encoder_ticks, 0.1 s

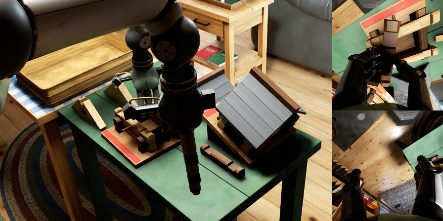R joints 137 51 -132 118 -75 23 59, 466 -303 1161, 0 0 -100, 0 100 0, 126, tips 0 -75 145, 23 74 147, 0 74 147, -23 74 147. L joints 87 43 -108 115 -72 -11 70, 438 200 941, 0 0 -100, 0 100 0, 21, tips 0 20 144, 23 -18 146, 0 -18 147, -23 -19 146. Torso joints 851. Base. Camera 385 -899 1680, 8 82 -57, 98 -16 -10
3601,2631,551,3387,1199,2306,2723,126,0,-75,145,23,74,147,0,74,147,-23,74,147,3033,2541,822,3353,1225,1926,2844,21,0,20,144,23,-18,146,0,-18,147,-23,-19,146,851,0,0,2048

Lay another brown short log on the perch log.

3601,2630,551,3387,1199,2306,2723,126,0,-75,145,23,74,147,0,74,147,-23,74,147,3029,2619,825,3386,1219,1921,2901,7,0,8,140,23,-10,144,0,-11,144,-23,-13,144,851,0,0,2048
